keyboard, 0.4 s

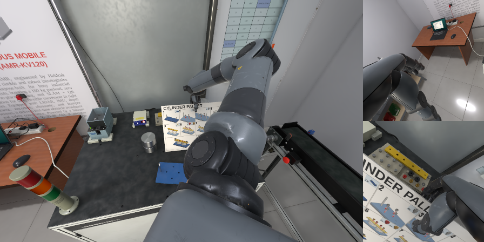R 84 513 718, 5 97 -24, -12 25 96, 50, tips 17 13 123, 27 80 125, 6 80 125, -13 40 66. L -512 132 -270, 0 100 0, 90 0 -44, 96, tips 17 13 122, 29 -106 123, 6 -107 125, -18 -107 121. Base. Head -64 41. Camera 752, 0 66 75, 100 0 0

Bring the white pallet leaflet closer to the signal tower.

R> x10 thumb 0 5 0 index 0 -6 0 middle 0 -7 0
